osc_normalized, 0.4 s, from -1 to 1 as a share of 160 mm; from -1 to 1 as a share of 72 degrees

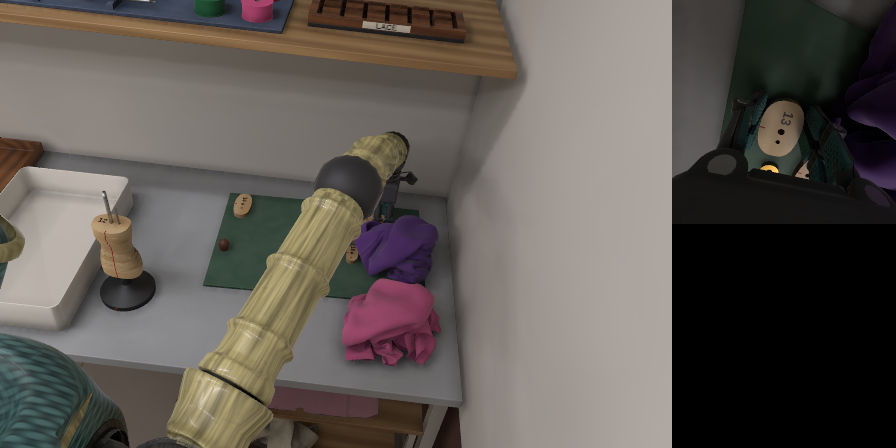R 982 -438 27, 0 0 -100, -98 -17 0, 52. Base. Camera -204 -415 1058, 74 6 -67, 15 -99 8

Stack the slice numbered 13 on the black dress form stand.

[-0.007, 0.007, 0.057, 0.000, 0.000, 0.000, 0.22, 0.000, 0.000, 0.000]
